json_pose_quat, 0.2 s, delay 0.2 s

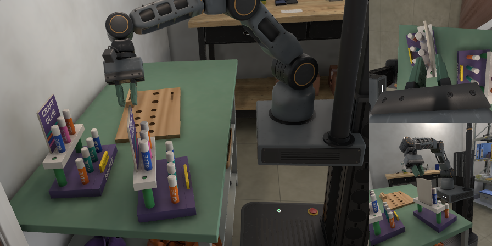R 508 352 282, -13 55 -83, 97 23 0, 21. Base. Camera 197 1151 678, 18 -85 -49, -98 -15 -10
{"arm": {"position": [0.508, 0.352, 0.282], "rotation": [0.229, -0.591, -0.751, -0.184], "gripper": 0.021}, "base": [0.000, 0.000, 0.000]}

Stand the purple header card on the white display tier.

{"arm": {"position": [0.462, 0.314, 0.327], "rotation": [0.176, -0.700, -0.667, -0.185], "gripper": 0.060}}
